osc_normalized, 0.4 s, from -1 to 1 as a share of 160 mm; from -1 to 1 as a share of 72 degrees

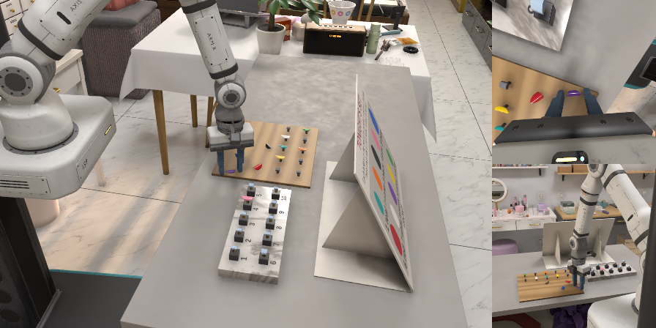R 492 100 21, 0 1 -100, -94 -33 0, 38. Base. Camera 606 -848 699, -6 82 -57, 100 9 1

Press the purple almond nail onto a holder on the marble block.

[0.002, 0.001, -0.003, -0.006, -0.003, 0.007, 0.71, 0.000, 0.000, 0.000]
